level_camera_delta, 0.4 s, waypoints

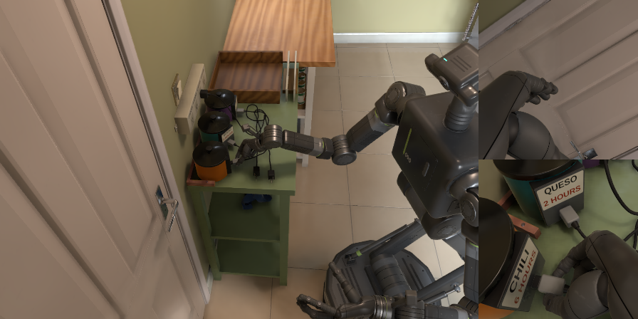R -94 1170 1075, -59 74 -31, -15 27 95, 10, tips 15 29 125, 15 64 126, 7 44 66, -10 42 58, -22 41 53. L 124 915 426, -69 -16 70, 71 2 70, 96, tips 15 12 123, 21 -106 124, 4 -106 125, -13 -107 122, -28 -104 102. Base. Camera 2056, -5 73 68, 100 7 0

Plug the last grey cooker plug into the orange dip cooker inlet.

R497500500497504494490t501511497i502488497m500500499r500501499l501501499 L500500500500500500500 B500500500
